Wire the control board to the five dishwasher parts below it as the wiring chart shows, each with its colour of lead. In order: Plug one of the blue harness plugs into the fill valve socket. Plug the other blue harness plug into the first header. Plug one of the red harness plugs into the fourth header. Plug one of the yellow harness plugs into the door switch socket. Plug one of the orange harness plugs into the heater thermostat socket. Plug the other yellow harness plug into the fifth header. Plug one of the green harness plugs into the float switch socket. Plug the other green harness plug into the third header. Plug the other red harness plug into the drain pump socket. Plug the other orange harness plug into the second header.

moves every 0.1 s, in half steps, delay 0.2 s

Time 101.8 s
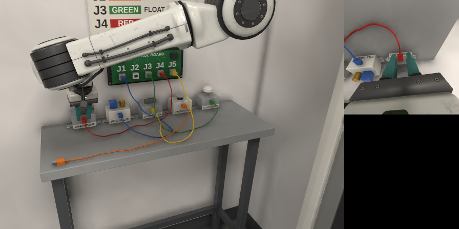C525 R419616486482594530413500450028e444540391

R506488451498462499500e502488468
R504490450500462500500e503490467
R503492448500462500500e506496467
R500494449500460500500e508500471
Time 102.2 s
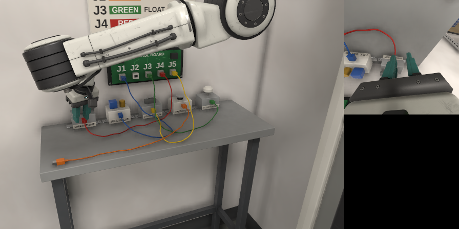C525 R420613475475594524431500427028e444538383

R500498449500460500500
R500500449500462500500
R498502448498462499500
R495502448498462499500
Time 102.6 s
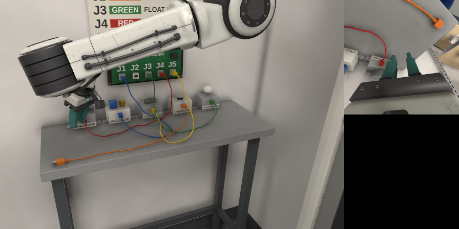C525 R420612464469594516455501410028e446538375

R495506448500462500500e510506477
R495508448500460500500e510506477
R494508449500460500500
R494508449500462500500
